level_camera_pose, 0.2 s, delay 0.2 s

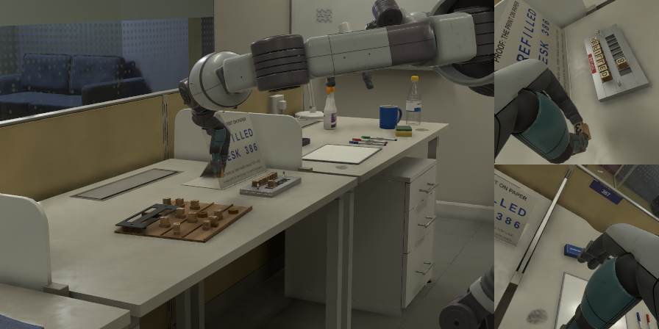R 331 268 2579, 0 100 0, -81 0 59, 119, tips 21 -14 152, 30 130 154, 6 130 155. L -81 464 2186, 0 99 -10, -24 -10 -97, 4, tips 21 -40 152, 24 -73 154, 9 -55 78. Base. Camera 555, 0 20 98, 100 0 0
R583567895500600500419500559119t500500500i500500500m500500500 L480616796500599490476490403004t500500500i500500500m500500500 B500500500

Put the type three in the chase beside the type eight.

L491615804501599488521488403000t503487496i502512495
